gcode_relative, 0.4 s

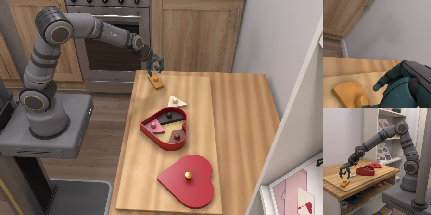R 436 282 69, -1 -2 -100, 81 59 -2, 18, tips 13 18 105, 13 60 105, 6 36 62. Base. Camera 527 -765 860, -4 72 -69, 100 6 0

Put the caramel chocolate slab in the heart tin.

G91 G1 X1.4 Y-0.2 Z-0.4 A0.1 B-0.2 C31.7 S17.4
